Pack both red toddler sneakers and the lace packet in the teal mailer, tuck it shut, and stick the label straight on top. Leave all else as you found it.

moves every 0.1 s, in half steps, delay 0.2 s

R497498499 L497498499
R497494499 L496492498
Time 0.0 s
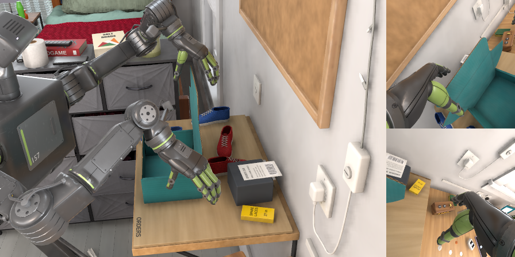C530 R495660449500600500595500468096t515488623i521606624m504606625r487607622l472604602e421639406 L499629540500600500406500533096t515512623i521394624m504394625r487393622l472396602e452621609

R497480499e500484500 L496480498e502482499
R497464499e500466500 L496464498e500466500
R497450499e500456500 L497450499e501456497
R496452498e501456502 L497450499e502458496
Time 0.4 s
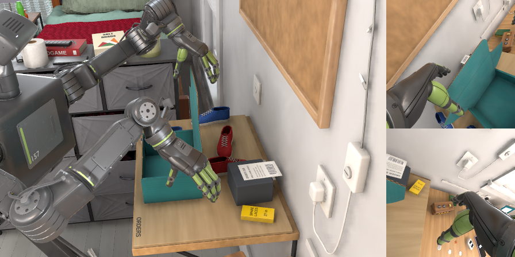C530 R495659450499600500595501468096t515488623i521606624m504606625r487607622l472604602e421638406 L499628540500600500406500533096t515512623i521394624m504394625r487393622l472396602e452620609

R497450499e501456502 L496450498e501456497
R497458499e501460502 L497458499e502460499
R497458499e500460500 L497456499e502460499
R497456499e500458500 L497456499e500458500
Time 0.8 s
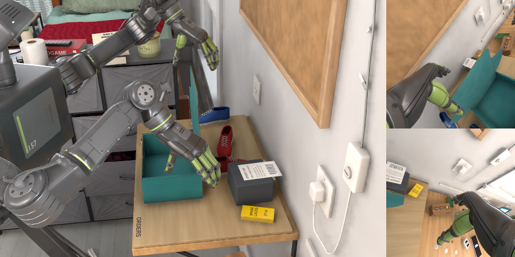C530 R495647450499600500595500468096t515488623i521606624m504606625r487607622l472604602e421628406 L499616540500600500406500533096t515512623i521394624m504394625r487393622l472396602e452610609

R496458498e500460500 L497458499e500460500
R496464498e500466500 L497466499e499464503
R497480499e499478498 L496480498e500476504
R497494499
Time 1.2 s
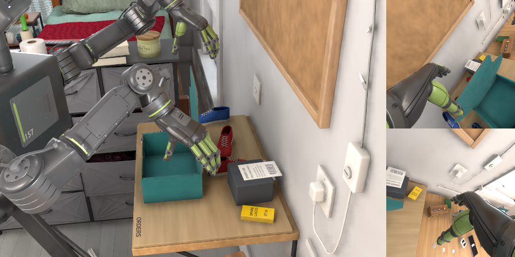C530 R495639449499600500595500468096t515488623i521606624m504606625r487607622l472604602e421619406 L499608540500600500406500533096t515512623i521394624m504394625r487393622l472396602e452601609

hold
hold
hold
hold
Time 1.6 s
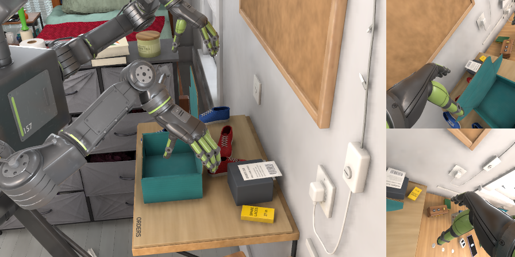C530 R496638450499600500595501468096t515488623i521606624m504606625r487607622l472604602e421616406 L499607540500600500406500533096t515512623i521394624m504394625r487393622l472396602e452598609

R497498499502500499500
R498500504504500500500 L497498499
R499502510511500499500
R499502519518500499500e498500497 Le501500497
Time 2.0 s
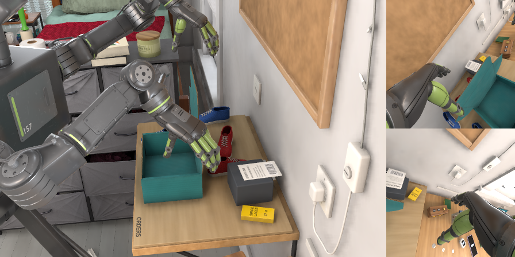C530 R496638450500600500595500468096t515488623i521606624m504606625r487607622l472604602e421616406 L499606540500600500406500533096t515512623i521394624m504394625r487393622l472396602e452598609

R498504529524502498500e498496497
R497504536531504498500e494498494 Le499496498
R495502544539504501500e493502492
R495500551548506503500e493506492
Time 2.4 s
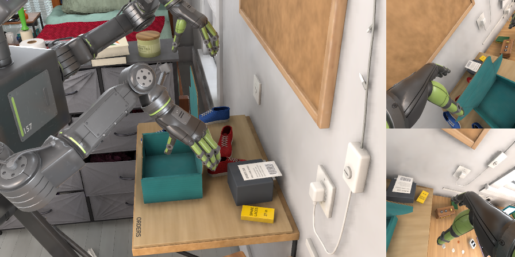C530 R496639456500599515594505467096t515488623i521606624m504606625r487607622l472604602e420617405 L499606540500600500406500533096t515512623i521394624m504394625r487393622l472396602e452598610

R493492557553508504500e492504491 Le504500495
R491490560560510508500e490506487
R487482562568514510500e489506485
R488466564575518515500e487504485
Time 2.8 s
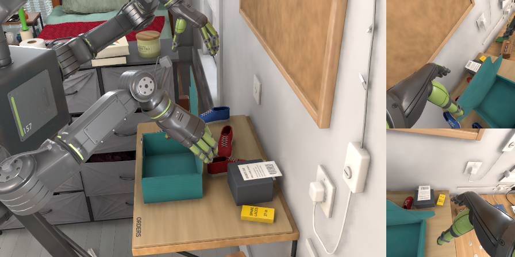C530 R495638469499587549592520467096t515488623i521606624m504606625r487607622l472604602e419617403 L499607540500600500406500533096t515512623i521394624m504394625r487393622l472396602e452598610

R487458558582522523500e487508485
R490444552587524529500e487506485
R495432540593528535500e483506482
R501422522599532541500e483506482
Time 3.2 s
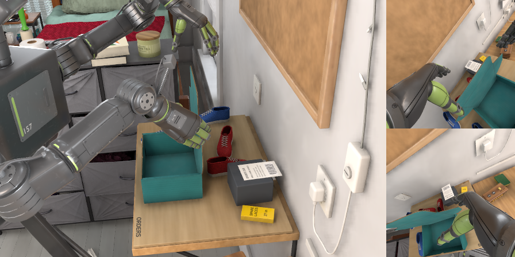C530 R493630484500547588583550474096t515488623i521606624m504606625r487607622l472604602e416618400 L499607541500600500406500533096t515512623i521394624m504394625r487393622l472396602e452598610

R510420501603534548500e480510481
R520418479607534555500e481512483
R530422455610536560500e482510485
R539436434612536563500e478510482
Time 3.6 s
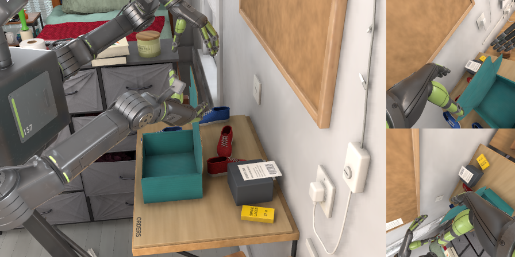C530 R496610488520478595557582507096t515488623i521606624m504606625r487607622l472604602e412619396 L499606540500600500406500533096t515512623i521394624m504394625r487393622l472396602e452598609

R540448420612534563500e478504482
R529460426606528557500e483506487
R508462454592518545500
R496472477580514540500
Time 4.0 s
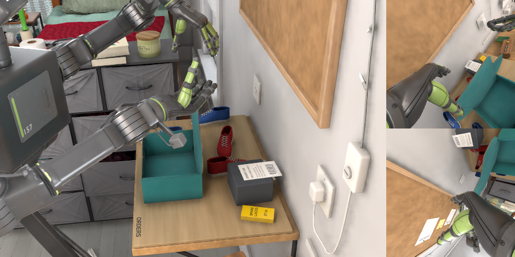C530 R506596472562436546527572564096t515488623i521606624m504606625r487607622l472604602e407620392 L499607540500600500406500533096t515512623i521394624m504394625r487393622l472396602e452598609

R490490487571512540500e501508502
R490508490564512544500e501514502
R492526486560512549500
R496534472559516552500
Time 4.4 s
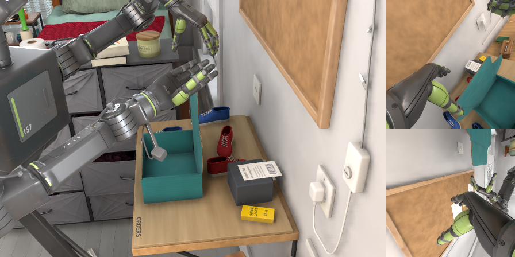C530 R507593465585447501519532593096t515488623i521606624m504606625r487607622l472604602e406621391 L499606540500600500406500533096t515512623i521394624m504394625r487393622l472396602e452598609

R504532447564524556500e500498500
R509528426569532557500e500498500
R506532421570536559500e500494500
R494532428568534556500e496492498
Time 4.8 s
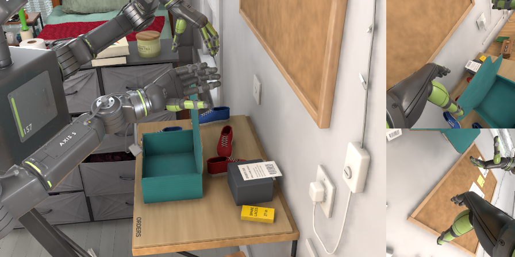C530 R508602456596491472527496596096t515488623i521606624m504606625r487607622l472604602e405622391 L499607541500600500406500533096t515512623i521394624m504394625r487393622l472396602e452598609

R481540442564532556500e495494496
R471542457558530554500e499494498
R463536471552526551500
R455532482547524547500
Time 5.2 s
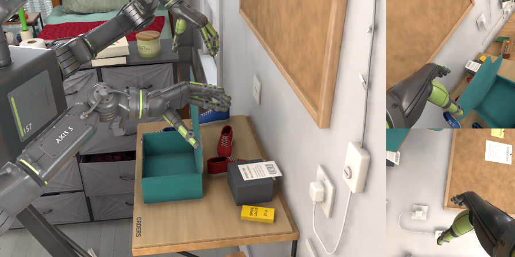C530 R506612441578547459557471577096t515488623i521606624m504606625r487607622l472604602e405620390 L499607540500600500406500533096t515512623i521394624m504394625r487393622l472396602e452598610

R452528488543520544500
R450524494537518541500
R451518498532516540500
R451512503527512535500e502498499
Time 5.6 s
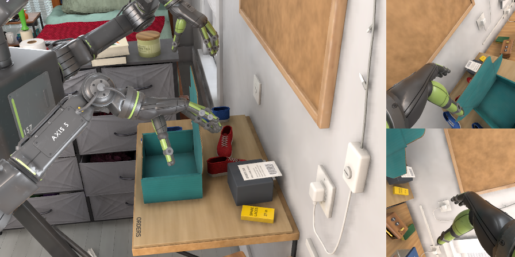C530 R496621438549583471579472555096t515488623i521606624m504606625r487607622l472604602e404619389 L499606540500600500406500533096t515512623i521394624m504394625r487393622l472396602e452599609

R455508505522508531500e503502501
R461506504517508527500
R467504503515506522500
R471500502512504516500
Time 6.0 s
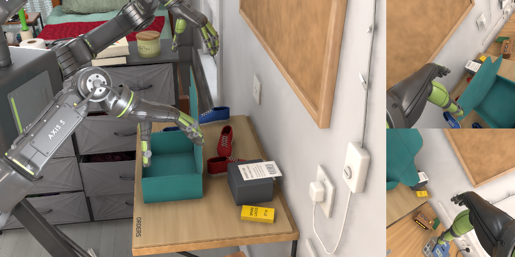C530 R485625439524596485589485543096t515488623i521606624m504606625r487607622l472604602e403618389 L499606540500600500406500533096t515512623i521394624m504394625r487393622l472396602e452598609

R478498501507504512500
R487498501504502507500
hold
hold
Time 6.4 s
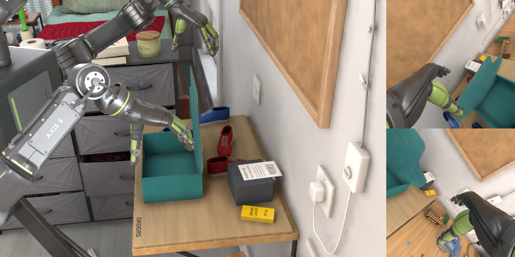C530 R479625439512599492592492539096t515488623i521606624m504606625r487607622l472604602e403618389 L499606540500600500406500533096t515512623i521394624m504394625r487393622l472396602e452598609

R497498499
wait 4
R495496498
hold
hold
hold
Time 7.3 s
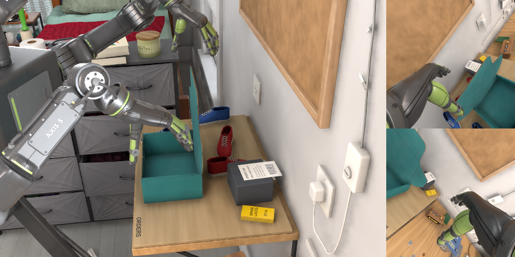C530 R479625440512599492592492540096t515488623i521606624m504606625r487607622l472604602e403618389 L499606540500600500406500533096t515512623i521394624m504394625r487393622l472396602e452598609

B502502502
B507510512
B516523527
B524536541
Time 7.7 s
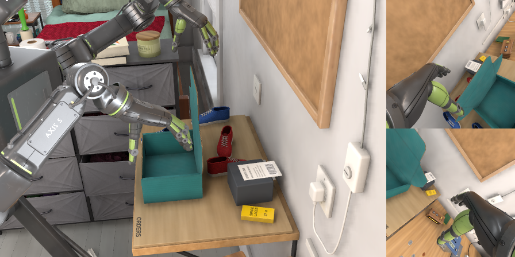C530 R479625440512599492591492540096t515488623i521606624m504606625r487607622l472604602e403617389 L499606541500600500406500533096t515512623i521394624m504394625r487393622l472396602e452598610

B529543549
B529544549
B526539544
B520530534
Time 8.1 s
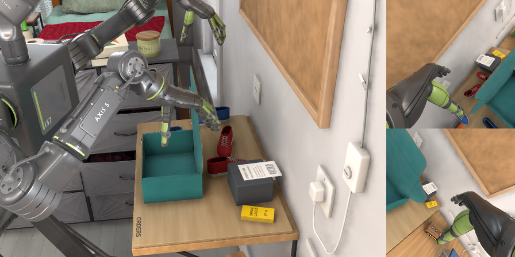C530 R494625457513599494588492548096t515488623i521606624m504606625r487607622l472604602e430617404 L506606559500600501403500524096t515512623i521394624m504394625r487393622l472396602e453599629

B511516519
hold
hold
hold
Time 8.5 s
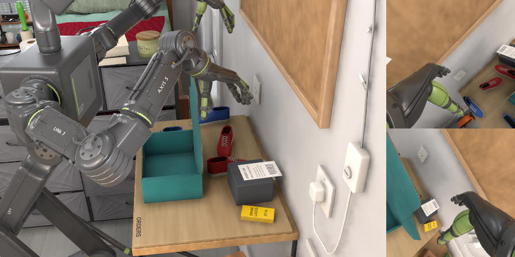C530 R517625488513599494581493558096t515488623i521606624m504606625r487607622l472604602e452617420 L515607591500600500401500512096t515512623i521394624m504394625r487393622l472396602e453598646

hold
hold
hold
hold
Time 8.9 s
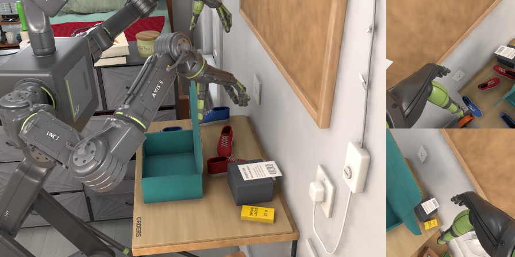C530 R514625484513599495581492558096t515488623i521606624m504606625r487607622l472604602e451617420 L513606587500600501401500513096t515512623i521394624m504394625r487393622l472396602e453598646

hold
hold
hold
L504524491498502504500t500489501i500511501m500512500r500512500l500509504
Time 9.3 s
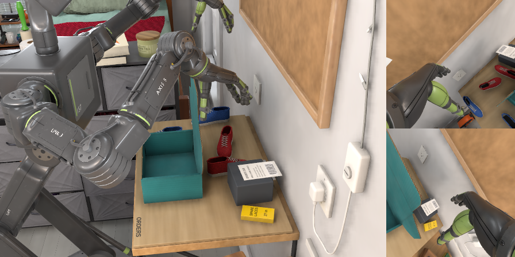C530 R516625486513599495581493558096t515488623i521606624m504606625r487607622l472604602e452617420 L514607589500600500401500512096t515512623i521394624m504394625r487393622l472396602e453598646

L512552484493502508500
L517576477491504512500t500487501i500512500m500512500r500511500
L519590469490504515500t500495501i500501500m500501500r500505500l500504502
R497498499 L517598465490504515500t500485501i500507501m500503500r500504500l501504502
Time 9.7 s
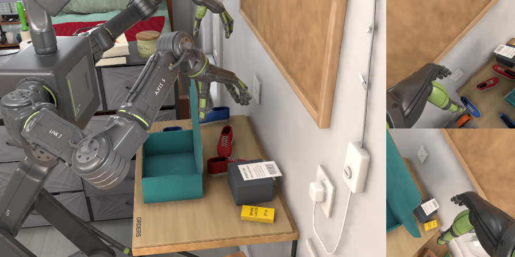C530 R515625486513599495581492558096t515488623i521606624m504606625r487607622l472604602e452617420 L515612587497600498401497513085t515503624i521404626m504403625r488403622l472403606e454600646

L515596466491504512500t500496500i500503500m500501500r500503500
L515598466490504510500t500488500i500508500m500505500e511530496
L514598467490502510500t500505499i500499499m500502500
L511600466489500509500t500506499
